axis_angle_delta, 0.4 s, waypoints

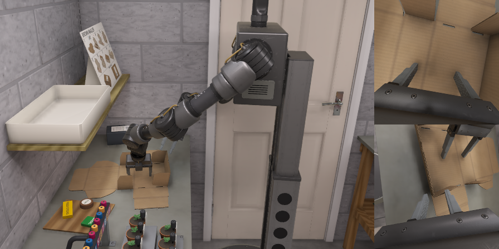R 449 -144 77, 33 41 -85, 87 20 44, 40. L 548 12 17, 9 -37 -92, -97 -23 0, 90. Camera 141 1475 871, 11 -92 -37, -99 -13 1

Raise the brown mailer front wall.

right position: 0.7 5.8 -0.2; rotation: -0.24 0.97 0.00 7.3; gripper: 2.8
left position: -0.2 0.0 -1.5; rotation: 0.72 0.49 -0.49 0.6; gripper: 9.0
